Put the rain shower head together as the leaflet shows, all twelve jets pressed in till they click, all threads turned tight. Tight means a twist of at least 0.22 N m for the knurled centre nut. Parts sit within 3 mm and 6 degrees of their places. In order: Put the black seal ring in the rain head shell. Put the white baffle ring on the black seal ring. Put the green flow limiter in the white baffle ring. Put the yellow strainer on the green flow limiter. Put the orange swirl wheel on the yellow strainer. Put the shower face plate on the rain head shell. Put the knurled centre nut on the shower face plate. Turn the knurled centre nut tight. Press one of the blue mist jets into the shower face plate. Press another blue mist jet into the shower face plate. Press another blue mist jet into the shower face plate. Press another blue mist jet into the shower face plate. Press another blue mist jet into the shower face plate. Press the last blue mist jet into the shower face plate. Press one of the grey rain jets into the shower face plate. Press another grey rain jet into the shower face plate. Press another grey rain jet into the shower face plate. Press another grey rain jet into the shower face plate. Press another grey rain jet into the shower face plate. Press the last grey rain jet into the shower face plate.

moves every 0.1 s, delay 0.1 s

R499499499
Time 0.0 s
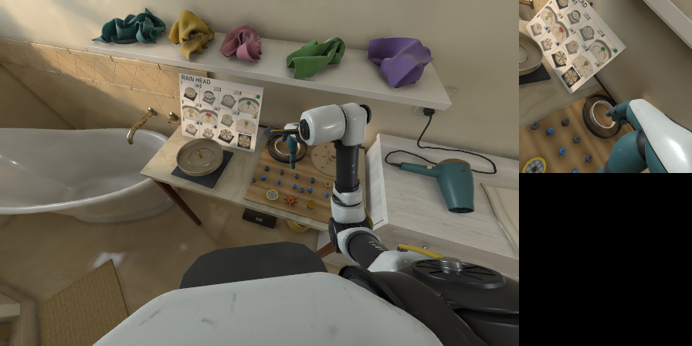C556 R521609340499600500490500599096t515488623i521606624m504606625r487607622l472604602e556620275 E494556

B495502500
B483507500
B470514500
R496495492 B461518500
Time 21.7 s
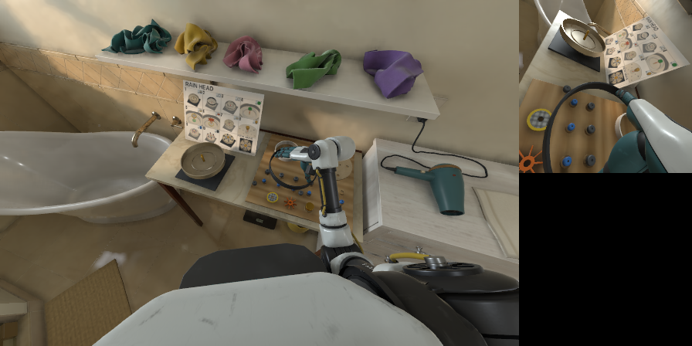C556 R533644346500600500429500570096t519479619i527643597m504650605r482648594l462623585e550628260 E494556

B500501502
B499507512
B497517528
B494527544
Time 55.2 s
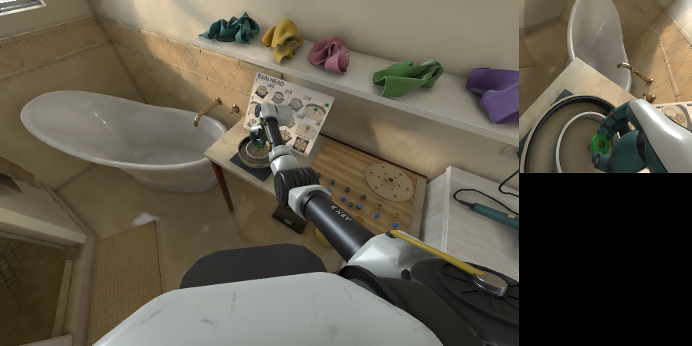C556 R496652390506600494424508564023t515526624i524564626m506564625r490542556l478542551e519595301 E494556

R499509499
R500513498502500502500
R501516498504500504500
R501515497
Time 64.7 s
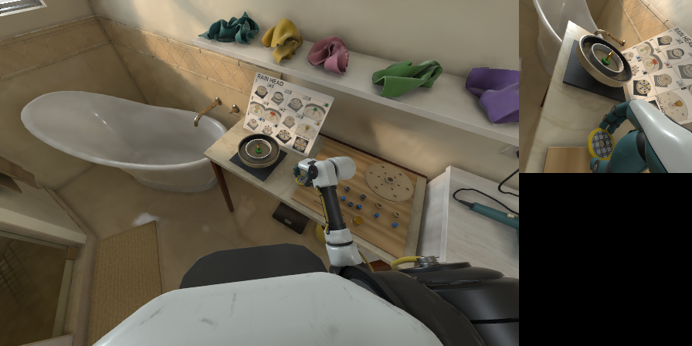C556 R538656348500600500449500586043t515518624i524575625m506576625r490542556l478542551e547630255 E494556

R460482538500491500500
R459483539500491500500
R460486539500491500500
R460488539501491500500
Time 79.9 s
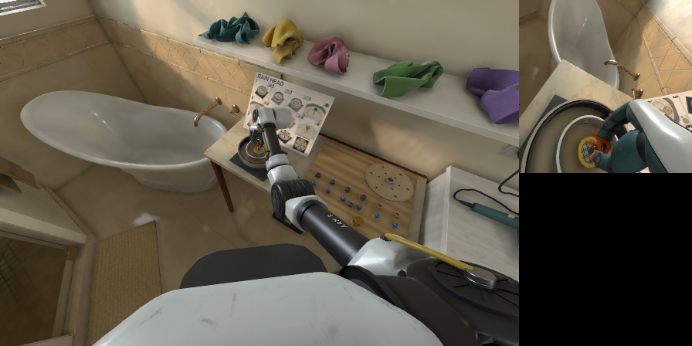C556 R495650390500600500433500574018t514527624i524559625m506561625r490543556l478542551e517603294 E494556

hold
hold
hold
hold
R498501500497500498500
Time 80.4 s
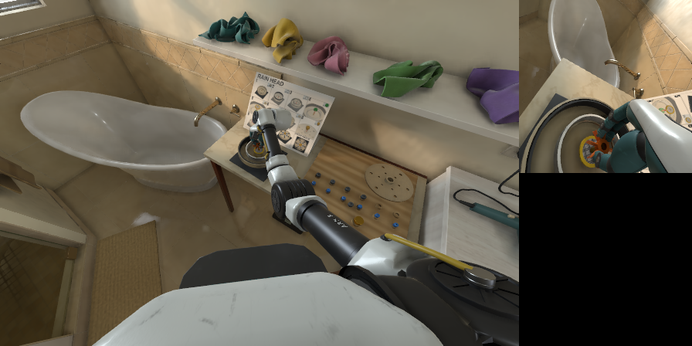C556 R495651390500600500433500574018t514527624i524559625m506561625r490543556l478542551e517603294 E494556

R498503501495500496500
R498506501
R499509499
R500510498503500502500
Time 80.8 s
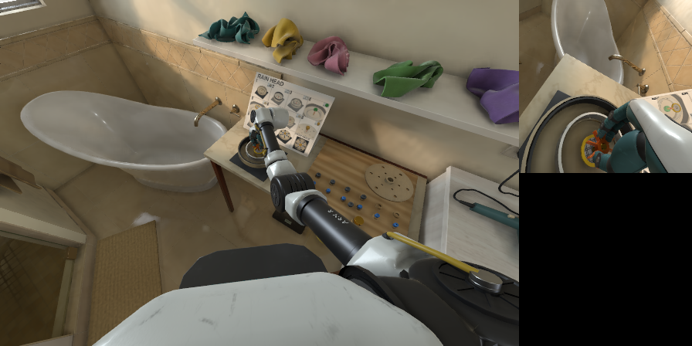C556 R495654390504600495433506574018t514527624i524559625m506561625r490543556l478542551e517600297 E494556

R500508497505500504500t502517495
R500506497
R500504498
hold
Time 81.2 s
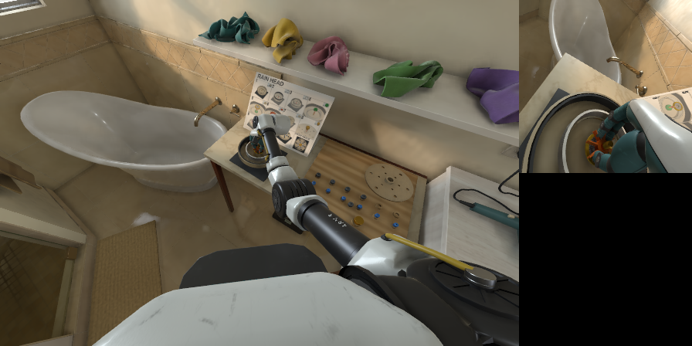C556 R495657390500600500433500574017t515527624i524559625m506561625r490543556l478542551e518603295 E494556

R499500499
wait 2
Rt501509498i499496499m500497499
R499499499t500499500i500499500m500499500
Rt500498500i500502500m500502500
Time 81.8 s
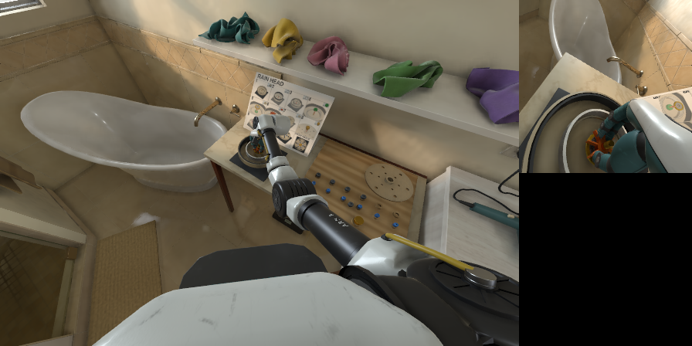C556 R495657390500600500433500574019t515526624i523559625m507561625r490543556l478542551e518603295 E494556

Rt500496500i500504500m500504500
Rt500491500i501515500m500512500r500499502l500499501
Rt500482499i501524499m499518500r500499504l501497503
Rt500482499i500523499m499515500l500498505
Rt500494500i500509500r500499506
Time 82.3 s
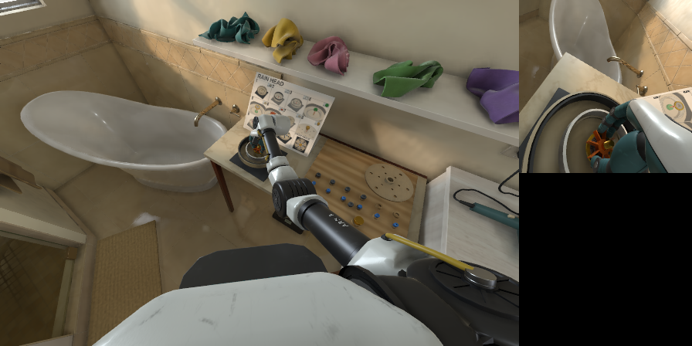C556 R495658390500600500433500574049t515513624i524579625m506576625r490542559l479540553e518603295 E494556

Rt500502500i500499500m500502500l500500502
Rt500505501i500496501r500499505l501500502
Ri500497500r500500502
Rt500502500r500500502l500500502
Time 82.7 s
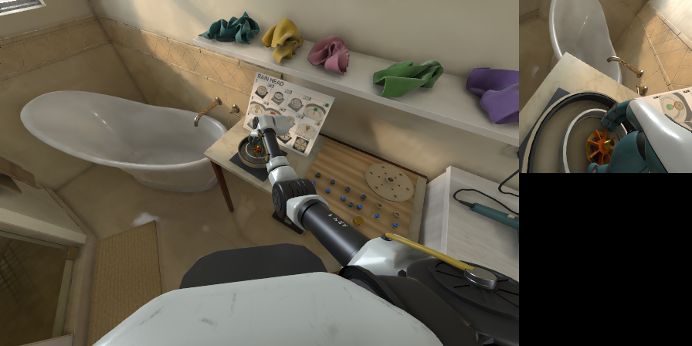C556 R495658390500600500433500574054t515512624i524581625m506581625r490540565l479539557e518603295 E494556

Ri500499500l500500502
hold
R500492499l500500501
R501483498l500500501
R508475496500502500500
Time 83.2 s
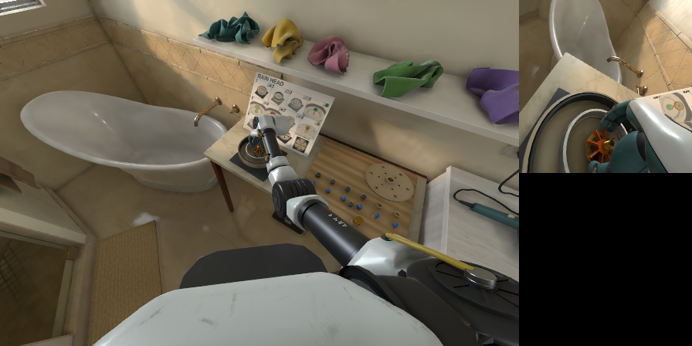C556 R495656390500600500433500574052t515513624i524580625m506581625r490541566l479539559e518603294 E494556

R521472493500504500500
R537477490500507500500
R549488487500510500500
R555498485500511500500
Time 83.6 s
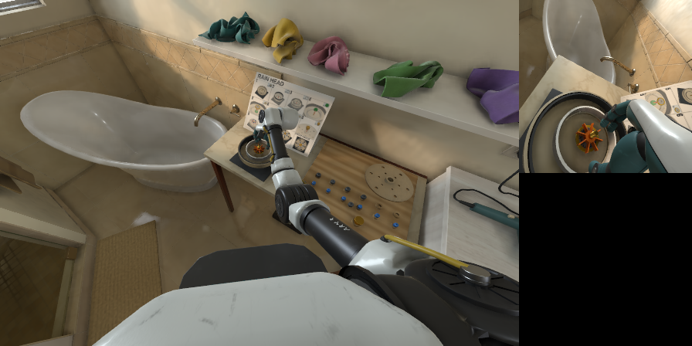C556 R506647387500600500439500579052t515513624i524580625m506581625r490541566l478539560e524610290 E494556

R557503485500511500500
R557504485500511500500
R556505485499511500500
R556505485499511499500
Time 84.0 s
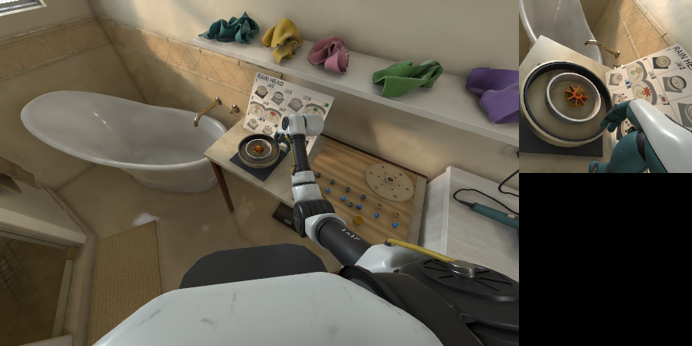C556 R529648381499600501452499588052t515513624i524580625m506581625r490541566l478539560e539618283 E494556

R557505485500511499500
R557505485500512500500
R557505485500512500500
R557505485500511500500
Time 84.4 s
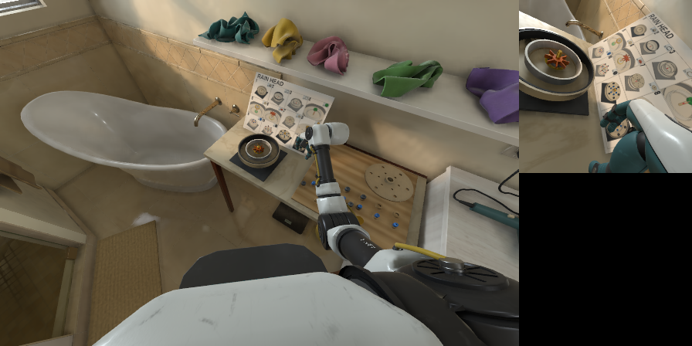C556 R553651375500600500467500595052t515513624i524580625m506581625r490541566l478539560e556621275 E494556

R557505485500511500500
R557505485500511500500
R556505485500511500500
R557505485500512499500
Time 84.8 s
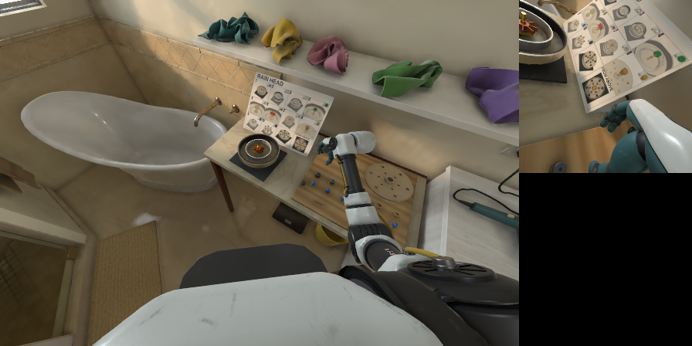C556 R576654369499600500483500598052t515513624i524580625m506581625r490541566l478539560e574618267 E494556

R557504485500512499500
R556504485500512500500
R557505485500511500500
R556505485500511500500
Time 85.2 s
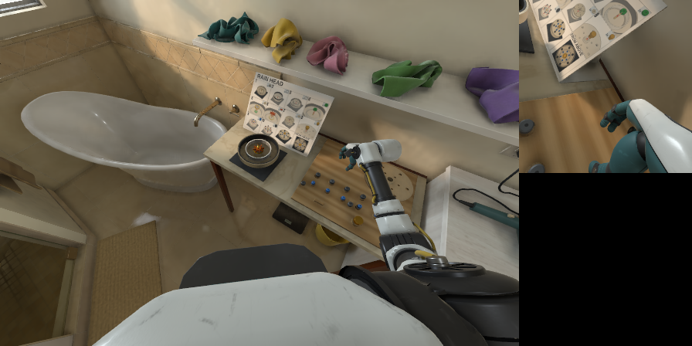C556 R600657363499600500499500600052t515513624i524580625m506581625r490541566l478539560e589611260 E494556

R557505485500511499500
R556505485500512499500
R557505485500512499500
R553504486500511500500
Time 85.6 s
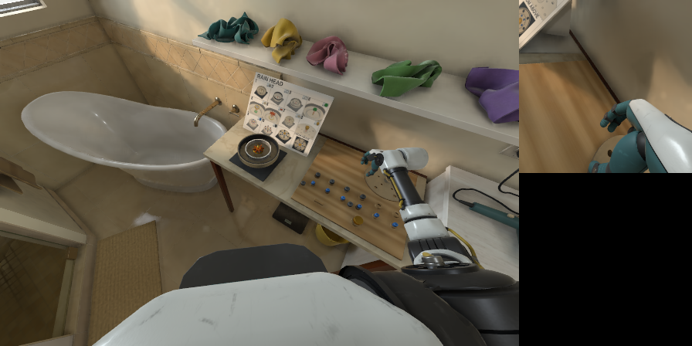C556 R623659357500600500516500599052t515513624i524580625m506581625r490541566l478539560e598604256 E494556

R547503487500509500500
R540502489501508499500
R531501492501507499500
R520501494500505499500
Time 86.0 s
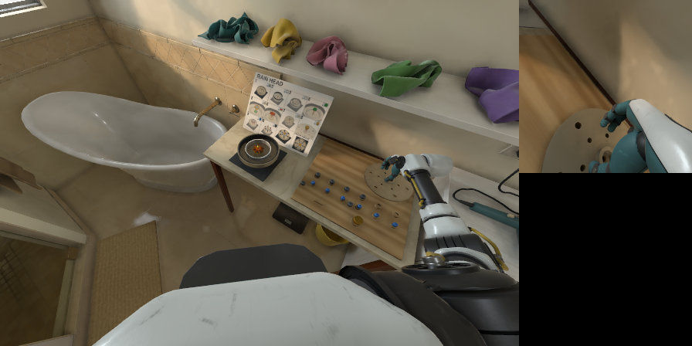C556 R642661353500600500528500596052t515513624i524580625m506581625r490541566l478539560e601600258 E494556

R508500497
hold
hold
hold
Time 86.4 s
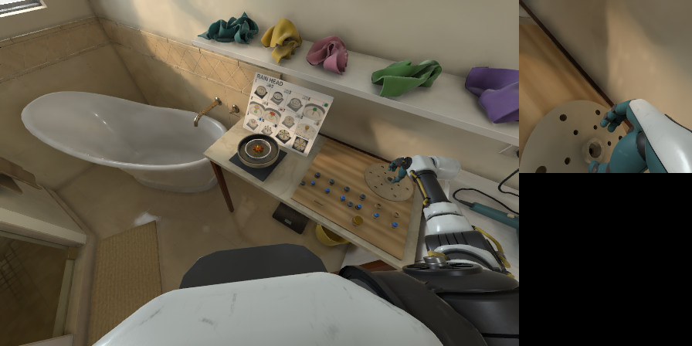C556 R646662352500600500531500595052t515513624i524580625m506581625r490541566l478539560e601600259 E494556

R499498499
R499499498
R500505496
R500512495500501500500
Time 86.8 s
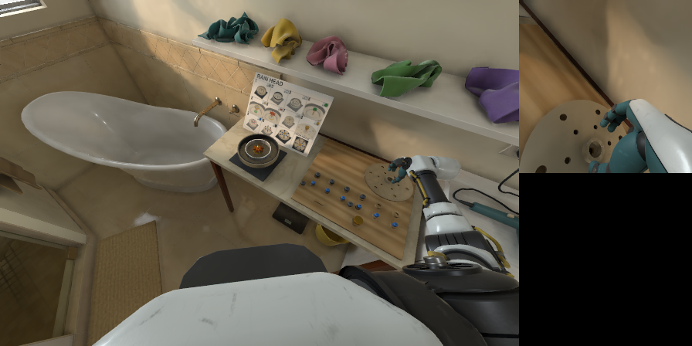C556 R647663351500600500531500595052t515513624i524580625m506581625r490541566l478539560e601600258 E494556

R500515496
R499513497500501500500
R499507498
hold
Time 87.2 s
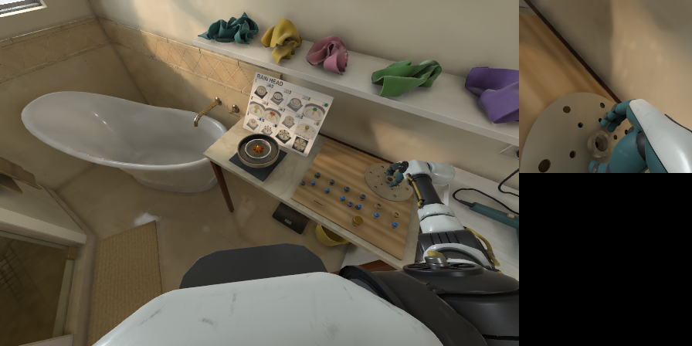C556 R647669350500600500532500595052t515513624i524580625m506581625r490541566l478539560e598602260 E494556

hold
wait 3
R498497499
hold
hold
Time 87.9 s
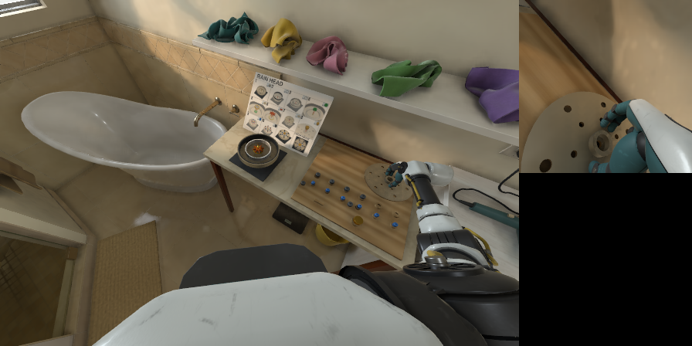C556 R647669350500600500532500595052t515513624i524580625m506581625r490541566l478539560e599602260 E494556

hold
Rt500505500i500495500m500496500
hold
Ri500495500m500496500
Rt500504500i500495500m500496500
Ri500495500m500496500
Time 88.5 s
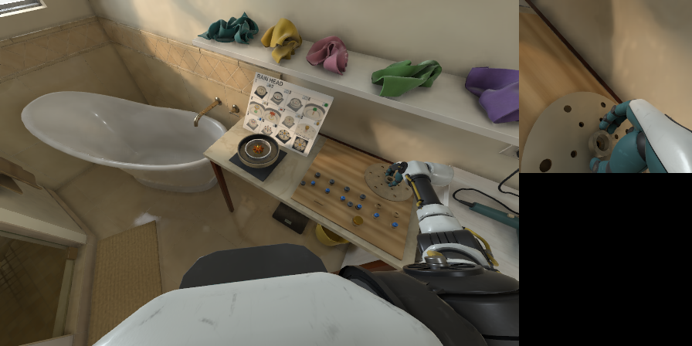C556 R647669350500600500532500595042t515518624i524575625m506576625r490541566l478539560e599602260 E494556

Rt500504500i500495500m500496500
Rt500504500i500495500m500496500
Rt500504500i499500500m500496500
Rt500504500i500501499m500496500
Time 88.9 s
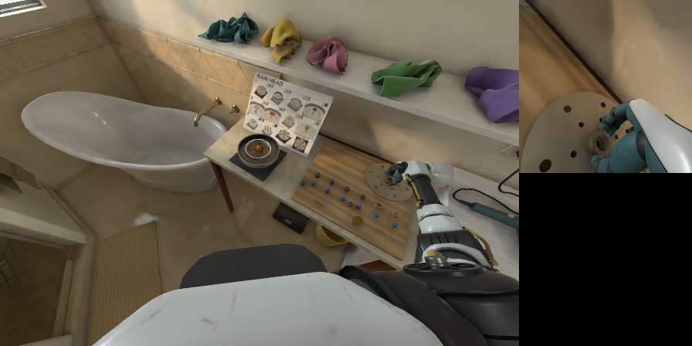C556 R647669350500600500532500595033t515523624i524570626m506571625r490541566l478539560e598602260 E494556

Rt500499500i500498499m500501500
Rt501511498i499491499m500496499r500500498l500500499
Rt502521494i499487498m500490497r500500497l501500497
Rt502522494i498487497m500489497
Rt502522494i498486497m500490497r500500497l501501497
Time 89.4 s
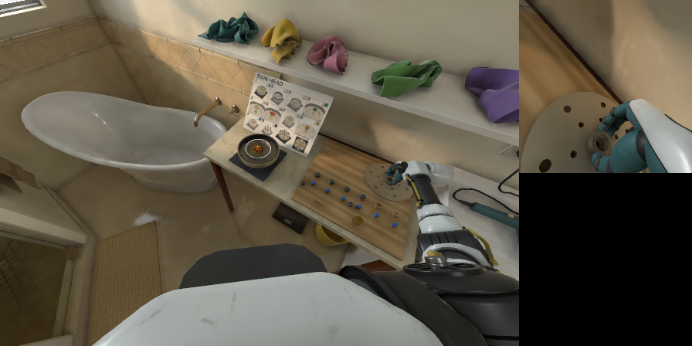C556 R647669350500600500532500595029t515525624i524569626m506569625r490541564l479539558e598602260 E494556

Ri498486496r500500497
Rt502523493m500490496l500500498
Ri499485496r499500497l500500498
Rt502524492m500489496l500500498
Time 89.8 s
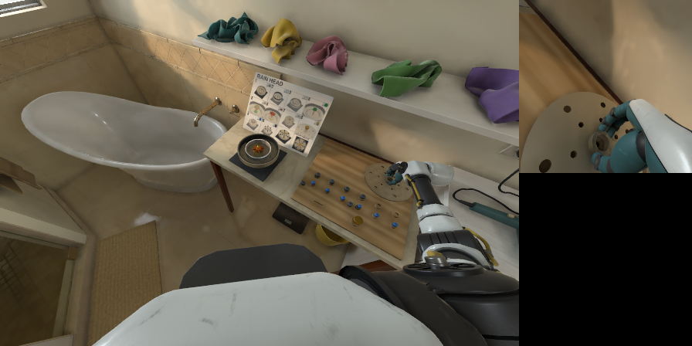C556 R647669350500600500532500595029t515525624i524569626m506569625r490540560l479540554e598602260 E494556

Rt502526491r500501497l500501498
Rt503529490i497483495m499487495l500501498
Rt503531489i497482495m499486495r500501498l500501498
Ri497481494
Rr499501499l500501499
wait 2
R495490499500501500500
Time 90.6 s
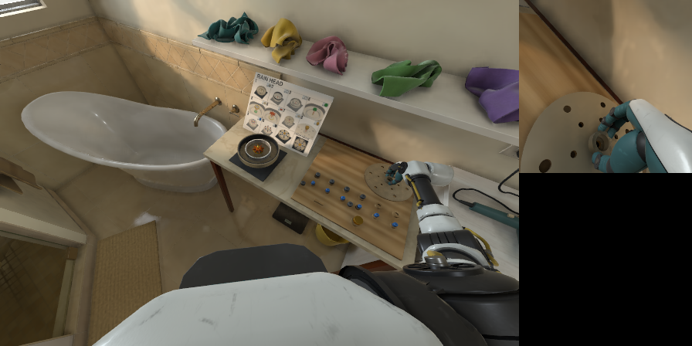C556 R647669350500600500533500595028t515526624i524569626m505568625r490542557l478542551e598602260 E494556

R489482500500502500500
R478477502500505499500
R467475503500508500500
R456476503500511500500
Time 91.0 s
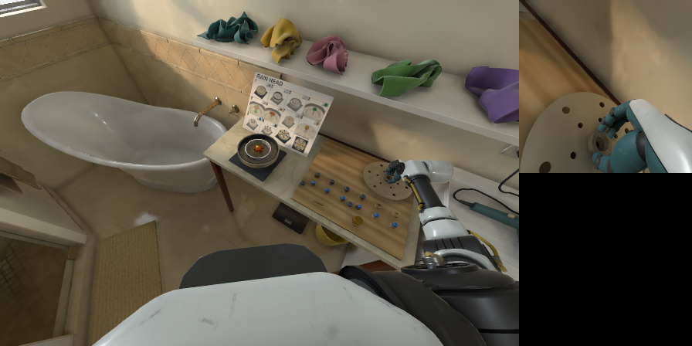C556 R641664350500600500537500593028t514525624i524568626m505568625r490542557l478542551e600602253 E494556

R450477504500512500500
R447479505500513500500
R447480505500513500500
R447480505500513500500
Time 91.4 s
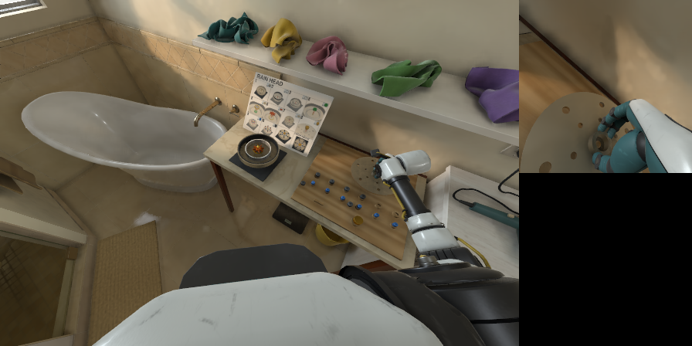C556 R621656352500600500553500585028t514525624i524568626m505568625r490542557l478542551e594610251 E494556

R448481505500513500500
R454482505500511500500
R459484504500509501500
R467487503500508501500
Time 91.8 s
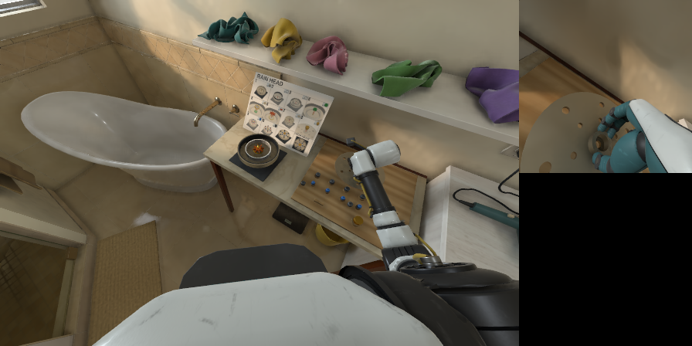C556 R602649354501600500567499575028t514525624i524568626m505568625r490542557l478542551e579619257 E494556

R474489502500506500500
R485493501
R494495500500501500500
hold
